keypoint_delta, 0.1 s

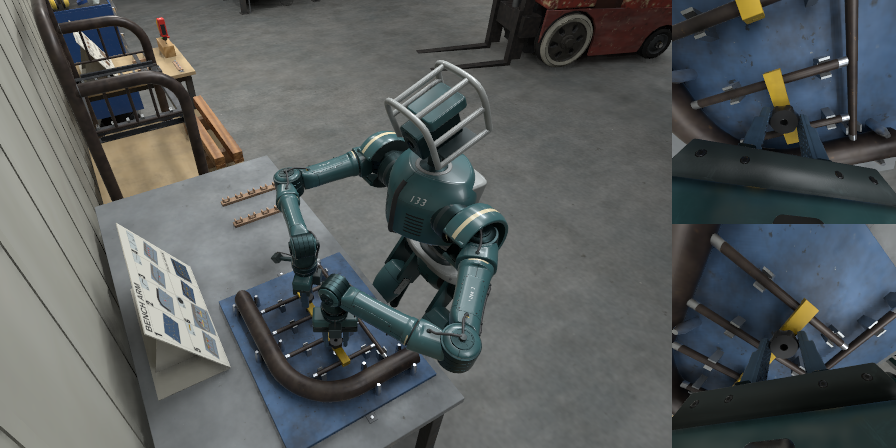R -96 1027 831, 0 100 0, 16 0 99, 38. L -13 1026 682, 1 100 0, 100 -1 0, 38. Base. Camera 1100, -1 67 75, 100 1 0

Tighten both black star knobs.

R500499500495500478505500521 L500499502522500499478500502 B500500500
